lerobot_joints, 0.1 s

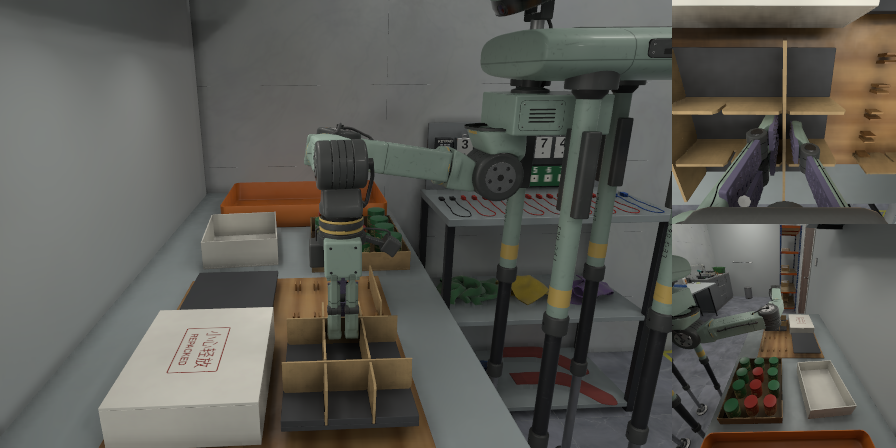R joints -2 100 -85 91 -80 95 -86, 586 407 75, -1 -1 -100, 1 -100 1, 13. Torso joints 584. Base. Camera 620 1063 440, -4 -95 -30, -100 4 -1
{"j1.pos": -2.2, "j2.pos": 99.5, "j3.pos": -84.9, "j4.pos": 91.1, "j5.pos": -79.9, "j6.pos": 95.1, "j7.pos": -86.2, "grip.pos": 11, "t1.pos": 584.3, "forward.pos": 0.0, "left.pos": 0.0, "turn_left.pos": 0.0}

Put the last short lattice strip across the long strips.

{"j1.pos": -2.5, "j2.pos": 101.5, "j3.pos": -83.2, "j4.pos": 89.8, "j5.pos": -78.0, "j6.pos": 97.0, "j7.pos": -86.6, "grip.pos": 11, "t1.pos": 584.3, "forward.pos": 0.0, "left.pos": 0.0, "turn_left.pos": 0.0}
